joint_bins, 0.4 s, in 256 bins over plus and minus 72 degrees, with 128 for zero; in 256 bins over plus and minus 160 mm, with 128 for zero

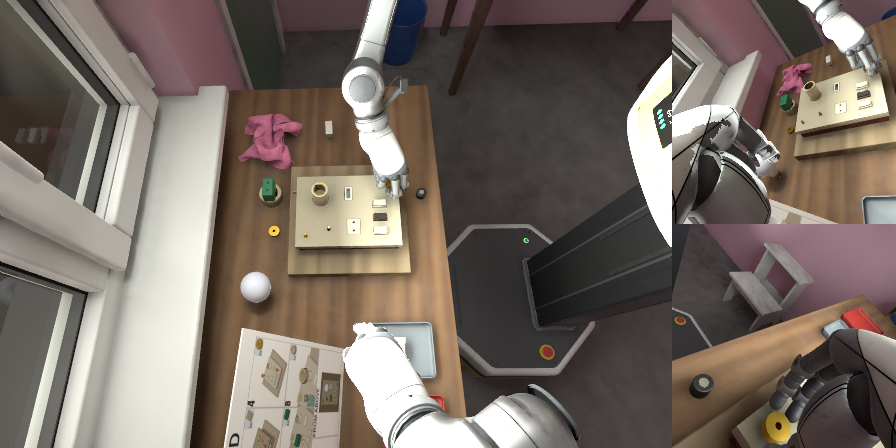R joints 84 50 -127 97 -22 29 66, 483 -129 86, 0 -1 -100, -42 91 -1, 28, tips 15 29 134, 26 74 135, 6 72 135, -11 45 62. L joints 28 65 -17 130 83 -74 -4, 531 268 288, 0 0 -100, -51 86 1, 73, tips 9 10 133, 16 -111 135, 7 -47 80, -11 -43 71. Torso joints 800. Base. Camera 578 290 871, 2 -37 -93, -100 0 -3

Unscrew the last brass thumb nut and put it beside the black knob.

121 139 128 157 142 63 163 84 128 128 128 128 128 128 129 128 128 128 127 132 128 128 128 128 128 128 128 178 128 128 128 128 128 128 128 128 128 128 128 128 128 128 128 128
